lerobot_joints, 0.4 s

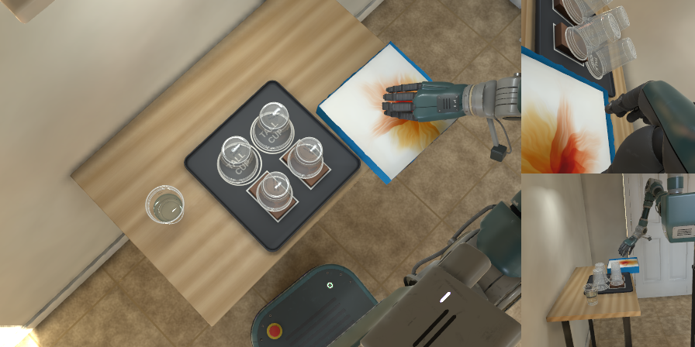R joints -16 119 -53 115 59 39 -16, 339 -397 113, 45 -5 -89, 45 88 17, 86, tips 15 -5 125, 21 94 127, 4 98 125, -13 98 122, -28 99 105. Torso joints 737. Base. Camera 225 106 1224, 17 -15 -97, -62 -78 1
{"j1.pos": -15.7, "j2.pos": 119.3, "j3.pos": -52.6, "j4.pos": 115.4, "j5.pos": 59.1, "j6.pos": 38.5, "j7.pos": -16.4, "grip.pos": 89, "thumb_x.pos": 15.0, "thumb_y.pos": -4.7, "thumb_z.pos": 124.7, "index_x.pos": 20.5, "index_y.pos": 94.0, "index_z.pos": 127.5, "middle_x.pos": 4.1, "middle_y.pos": 98.0, "middle_z.pos": 125.3, "ring_x.pos": -13.0, "ring_y.pos": 98.3, "ring_z.pos": 121.7, "little_x.pos": -28.0, "little_y.pos": 99.1, "little_z.pos": 105.1, "t1.pos": 737.3, "forward.pos": 0.0, "left.pos": 0.0, "turn_left.pos": 0.0}

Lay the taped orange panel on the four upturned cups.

{"j1.pos": -16.6, "j2.pos": 104.4, "j3.pos": -66.3, "j4.pos": 95.1, "j5.pos": 40.8, "j6.pos": 80.7, "j7.pos": -17.4, "grip.pos": 89, "thumb_x.pos": 15.0, "thumb_y.pos": -4.7, "thumb_z.pos": 124.8, "index_x.pos": 20.6, "index_y.pos": 99.0, "index_z.pos": 126.0, "middle_x.pos": 4.1, "middle_y.pos": 98.5, "middle_z.pos": 125.3, "ring_x.pos": -12.9, "ring_y.pos": 98.1, "ring_z.pos": 121.6, "little_x.pos": -27.8, "little_y.pos": 98.4, "little_z.pos": 105.8, "t1.pos": 737.2, "forward.pos": 0.0, "left.pos": 0.0, "turn_left.pos": 0.0}
